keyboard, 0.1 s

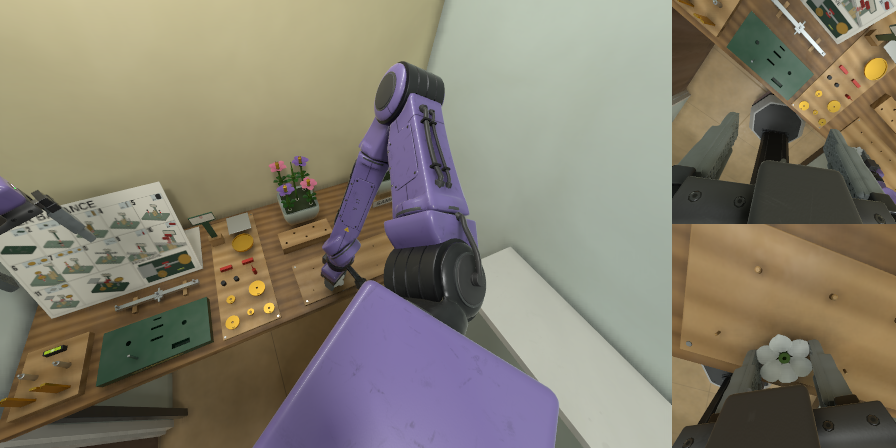R -1 706 331, -7 100 5, 62 0 79, 53. L -443 324 190, 0 100 0, 57 0 82, 94. Base. Head -55 52. Camera 729, 0 79 61, 100 0 0

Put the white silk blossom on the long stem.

R> r9 w1 x6
